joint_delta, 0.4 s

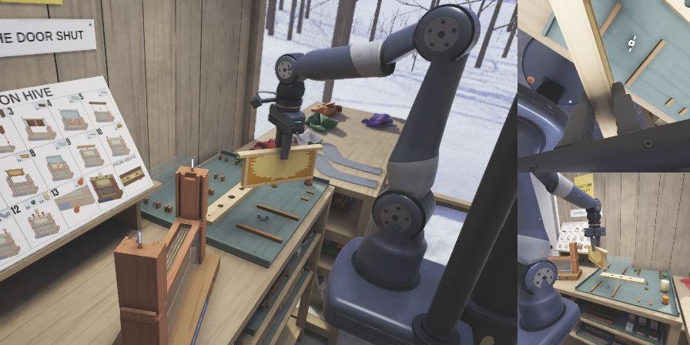R joints 11 8 98 0 74 -62, 391 -64 275, 1 -1 -100, 79 -62 1, 22. Torso joints 556. Base. Camera 80 783 639, 36 -83 -43, -89 -44 9

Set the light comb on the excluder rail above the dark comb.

R305450471506582530478 B500500500
